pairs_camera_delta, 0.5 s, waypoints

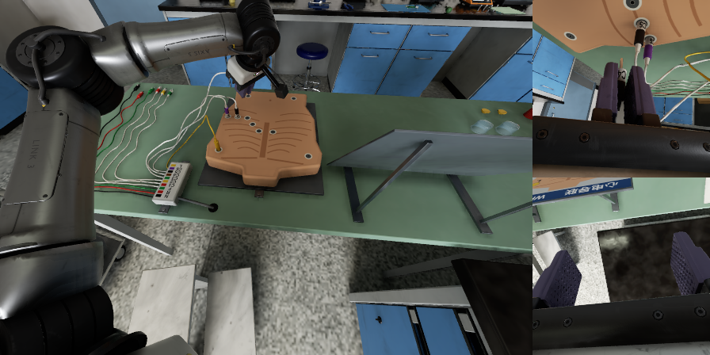R 565 -37 61, 2 16 99, 100 5 -3, 94. L -65 -254 505, -29 18 94, -70 63 -33, 11. Camera 429, 0 -56 -83

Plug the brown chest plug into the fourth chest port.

R: position x=+0 y=+0 z=+0 rotation rx=+0.0 ry=-0.1 rz=-0.1 | L: position x=+13 y=+39 z=+41 rotation rx=-1.5 ry=-1.3 rz=+6.4 grip=-11
